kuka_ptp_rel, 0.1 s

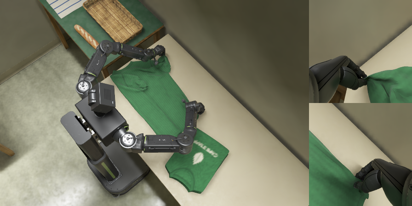R joints 87 46 -110 89 63 -52 59, 588 -238 28, -17 1 -99, 98 -5 -17, 0, tips 13 29 105, 22 40 105, 4 42 107, -11 38 102, -23 40 92. L joints 90 37 -122 77 21 -35 100, 704 240 54, 35 2 -94, -93 -7 -35, 0, tips 12 -29 105, 20 -39 105, 4 -40 106, -11 -38 102, -23 -40 92. Torso joints 689. Base. Camera -84 -728 2030, 23 33 -92, 77 -64 -4

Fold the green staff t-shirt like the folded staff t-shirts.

R: PTP_REL {A1 0.09, A2 0.04, A3 0.03, A4 0.06, A5 0.09, A6 -0.08, A7 -0.06}
L: PTP_REL {A1 -0.47, A2 0.40, A3 0.59, A4 -0.09, A5 -2.01, A6 0.77, A7 0.33}
SET_torso({t1 -0.9})
